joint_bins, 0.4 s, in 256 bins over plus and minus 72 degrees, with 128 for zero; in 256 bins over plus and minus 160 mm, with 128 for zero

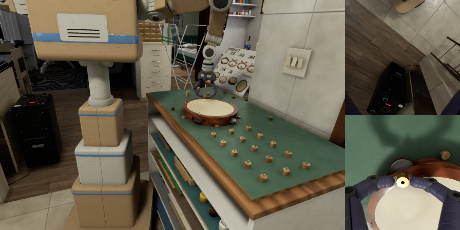R joints 64 122 -119 123 -38 -13 -164, 23 -537 938, 0 0 -100, -41 -91 0, 22, tips 0 -20 130, 0 19 131. L joints 99 55 -116 133 -73 -9 137, 266 320 1005, 0 0 -100, -87 49 0, 126, tips 0 101 126, 0 -101 129. Torso joints 642. Base. Camera -1025 -331 1290, 92 -3 -40, -2 -100 3

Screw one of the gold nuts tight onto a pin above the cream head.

128 128 128 127 128 128 129 23 128 133 128 128 124 128 128 128 128 128 128 128 128 255 128 128 128 128 128 128 128 128 128 128
